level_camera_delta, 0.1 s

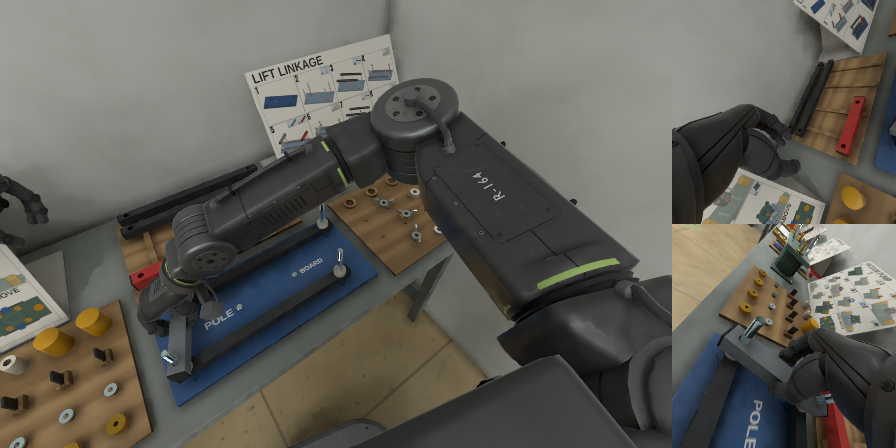R -256 475 184, 0 100 -1, -96 0 -29, 20, tips 14 22 104, 20 54 106, 6 55 106, -8 36 47, -18 35 43. L -430 316 257, 0 100 0, 2 0 -100, 27, tips 12 -19 105, 20 -59 105, 6 -59 106, -8 -34 55, -17 -32 50. Base. Head -20 50. Camera 539, 0 77 64, 100 0 0

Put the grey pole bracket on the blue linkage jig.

R500500500500500500485t501503499i500497499m499498499r500500500l500500500 L500500500500500500499t500500500m500501500r500500499l500500500
